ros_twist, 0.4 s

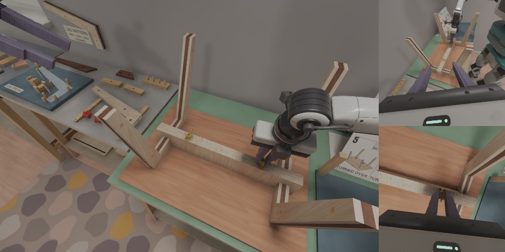R 415 -226 123, 18 -5 -98, -30 -95 0, 17. L 513 288 411, 3 -82 -57, -100 -3 0, 66. Base. Head 0 50. Camera 147 0 595, 65 0 -76, 0 -100 0

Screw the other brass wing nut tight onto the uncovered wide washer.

right_twist: {linear: {x: -0.001, y: -0.003, z: 0.000}, angular: {x: 0.01, y: 0.00, z: -0.70}}
right_gripper: {position: 0.000}
left_twist: {linear: {x: 0.000, y: 0.000, z: 0.000}, angular: {x: 0.00, y: 0.00, z: 0.00}}
left_gripper: {position: 0.066}
cmd_vel: {linear: {x: 0.000, y: 0.000}, angular: {z: 0.000}}
head: {pan: 0.00, tilt: 0.00}
